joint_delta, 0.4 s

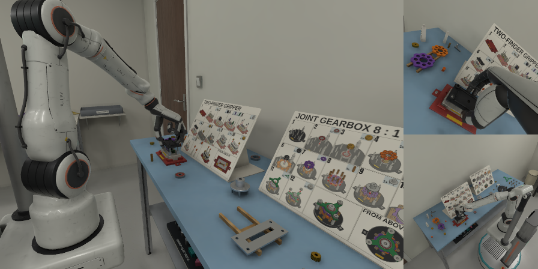R joints -49 1 119 -55 50 63, 466 340 83, -1 0 -100, 100 -1 -1, 53, tips 21 30 177, 34 104 178, 9 104 178, -15 61 79, -31 59 72. Torso joints 417. Base. Camera 163 -618 387, 43 86 -26, 89 -45 -1

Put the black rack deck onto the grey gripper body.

R500507507493487518485t502515497i500493499m500493498r500500500l501500501 B500500500
